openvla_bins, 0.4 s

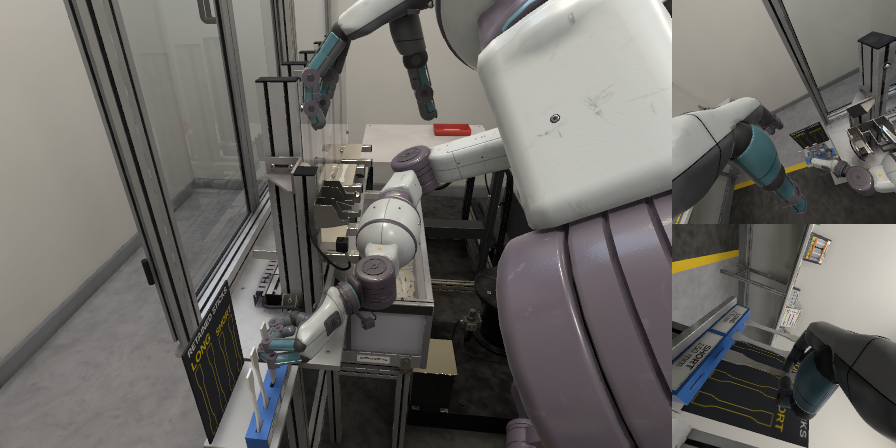R -143 222 755, -96 17 23, -14 43 -89, 0, tips 24 44 134, 27 70 136, 9 55 81. L 48 -149 517, 2 86 50, 100 -4 2, 119, tips 21 14 152, 30 -130 154, 6 -130 154. Base. Camera 984, -3 -86 -50

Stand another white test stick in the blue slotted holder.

127 134 132 129 124 131 0 129 128 127 128 128 128 128 128 127 128 128 128 128 128 128 255 128 128 128 128 128 128 128 128 128 128 128 128
